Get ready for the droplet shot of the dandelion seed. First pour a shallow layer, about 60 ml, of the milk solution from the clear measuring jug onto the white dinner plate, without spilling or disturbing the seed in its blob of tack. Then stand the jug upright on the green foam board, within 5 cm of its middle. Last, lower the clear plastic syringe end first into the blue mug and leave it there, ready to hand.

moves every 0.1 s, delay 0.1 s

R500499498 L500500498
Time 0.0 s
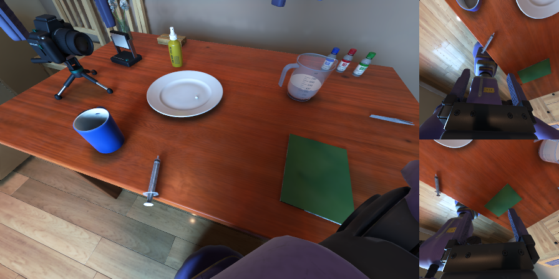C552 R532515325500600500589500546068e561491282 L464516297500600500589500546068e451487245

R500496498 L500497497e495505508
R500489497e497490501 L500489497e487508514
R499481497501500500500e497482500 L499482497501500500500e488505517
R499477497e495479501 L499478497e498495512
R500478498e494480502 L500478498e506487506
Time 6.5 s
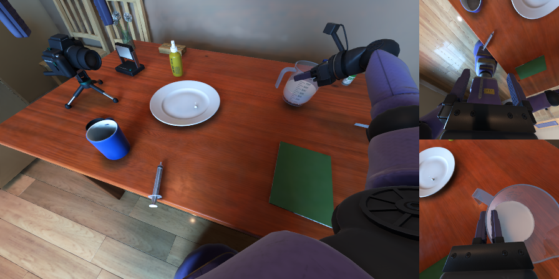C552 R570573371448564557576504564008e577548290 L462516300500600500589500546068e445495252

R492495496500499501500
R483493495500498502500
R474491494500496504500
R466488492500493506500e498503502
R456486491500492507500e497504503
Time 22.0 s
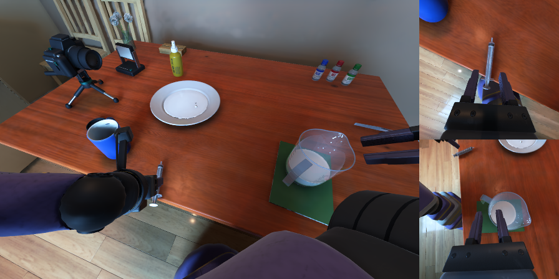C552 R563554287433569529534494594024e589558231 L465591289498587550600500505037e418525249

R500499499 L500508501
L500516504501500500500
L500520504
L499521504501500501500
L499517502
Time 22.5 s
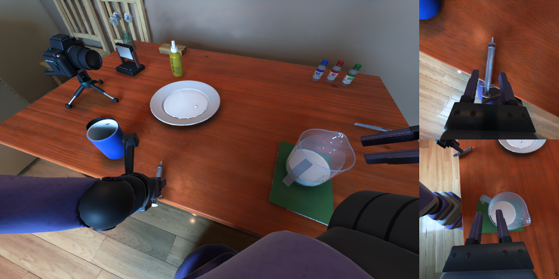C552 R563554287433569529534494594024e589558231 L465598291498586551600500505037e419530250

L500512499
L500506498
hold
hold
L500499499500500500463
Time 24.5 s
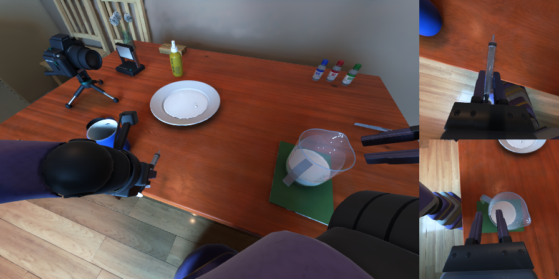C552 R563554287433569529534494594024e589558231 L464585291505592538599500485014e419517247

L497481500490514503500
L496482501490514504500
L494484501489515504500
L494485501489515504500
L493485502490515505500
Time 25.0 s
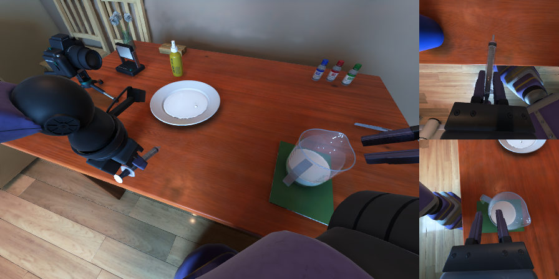C552 R563554287433569529534494594024e589558231 L462575292507599515591500458014e421511246

L492486503491514506500
L491487504491514507500
L490488505491515507500
L488489506492514508500
L487489506492514508500
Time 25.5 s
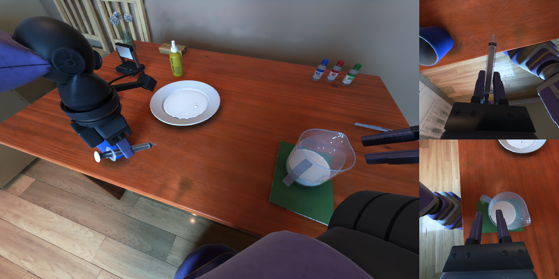C552 R563554287433569529534494594024e589558231 L457567295497600496575500434014e426510251

L487489507493514509500
L486490508494514509500
L485491509494515510500e517498511
L484492510494515510500e518498511
L483493511495514510500
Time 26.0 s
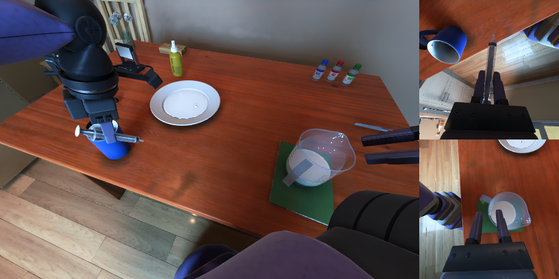C552 R563554287433569529534494594024e589558231 L449562300477596485554500416014e434509256

L482493512496514511500
L482494513496514512500
L482495514497514512500
L480496514498515511500
L479496515498515511500
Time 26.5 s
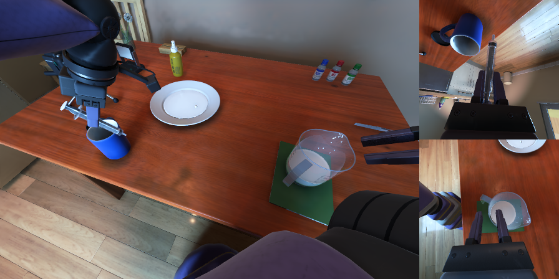C552 R563554287433569529534494594024e589558231 L439559308454588486529500404014e441510261

L479498517498515512500
L479499518499515512500
L480500516500513511500
L482501514501512510500
L487501510501509507500
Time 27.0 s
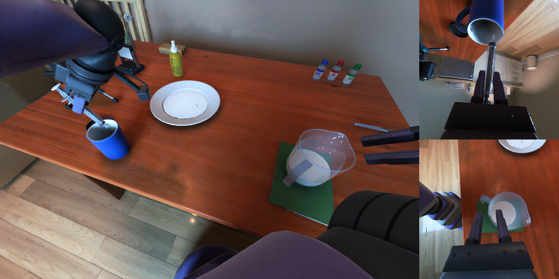C552 R563554287433569529534494594024e589558231 L428558318435576497503499400014e445514264

L492500506501506505500
L496500502
hold
hold
hold
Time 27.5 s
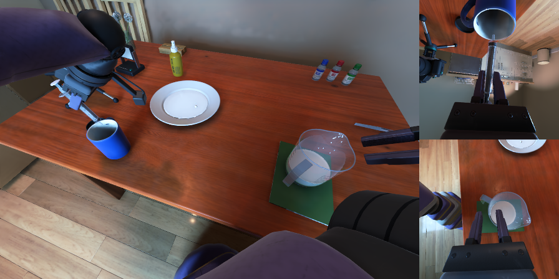C552 R563554287433569529534494594024e589558231 L425558321431572503495500400014e445515265

hold
hold
L500500497
hold
hold
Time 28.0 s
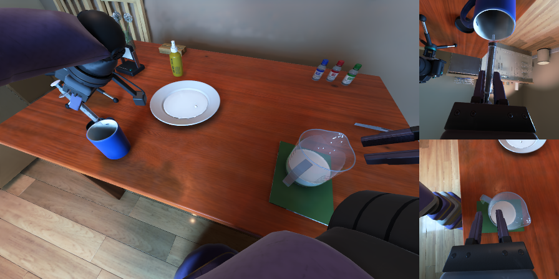C552 R563554287433569529534494594024e589558231 L425558320431572503495500400014e445515265

L500506498
L500515498
L500524498
L500532498
L501534498
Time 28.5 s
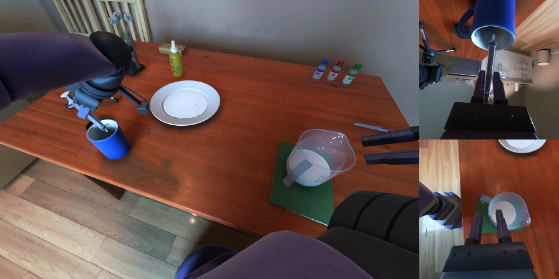C552 R563554287433569529534494594024e589558231 L425567320430572503496500400014e444518266

L501533497
L501526497e499522503
L500518498
L500514498
L500510498
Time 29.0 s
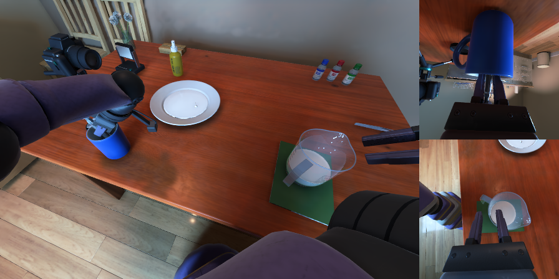C552 R563554287433569529534494594024e589558231 L426582320431572503496500400014e444528267

L500505498
hold
hold
L500499499501501500510
L500499499501501500509
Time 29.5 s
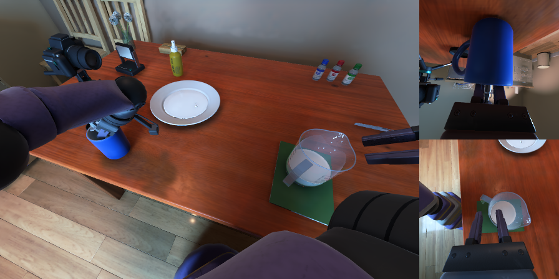C552 R563554287433569529534494594024e589558231 L426584320431572503495500400014e444530268

hold
L500498498
L504494498
L508488497500500500518
L512481497
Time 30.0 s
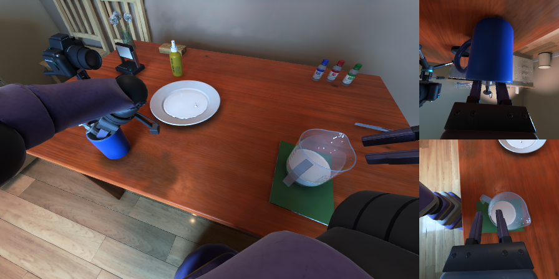C552 R563554287433569529534494594024e589558231 L428582320431572504495500400023e444529267

L515476497
L517471497
L517466497
L516465497
L514469497
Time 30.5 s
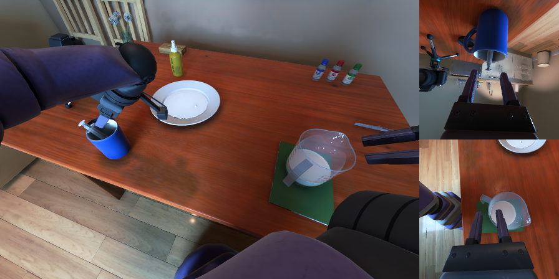C552 R563554287433569529534494594024e589558231 L437567320431572504494501400041e447521267

L510477498
L506485498
L502492498
L500497498
hold
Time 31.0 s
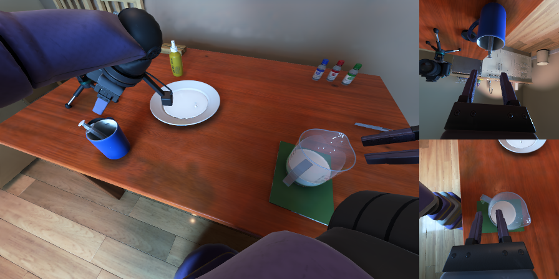C552 R563554287433569529534494594024e589558231 L441557320431572504495500400041e450516267

hold
hold
hold
hold
hold
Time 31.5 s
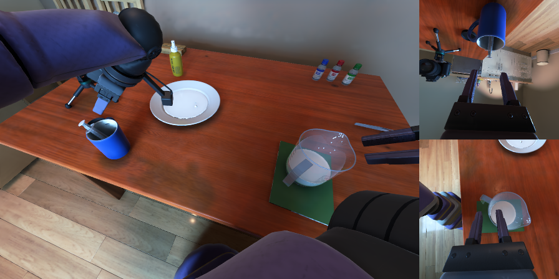C552 R563554287433569529534494594024e589558231 L441558320431572504495500400041e450516267

hold
hold
hold
hold
hold
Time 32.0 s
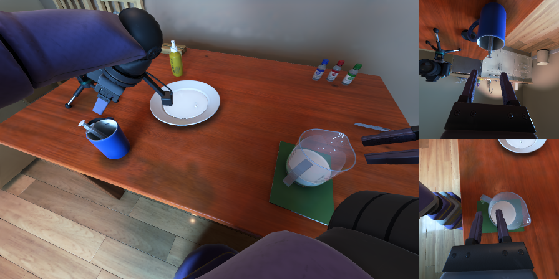C552 R563554287433569529534494594024e589558231 L441558320431572504495500400041e450516267

hold
hold
hold
hold
hold
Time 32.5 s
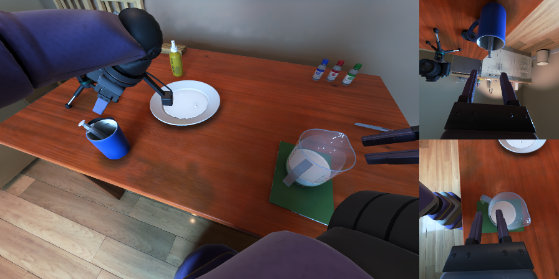C552 R563554287433569529534494594024e589558231 L441558320431572504495500400041e450516267

done
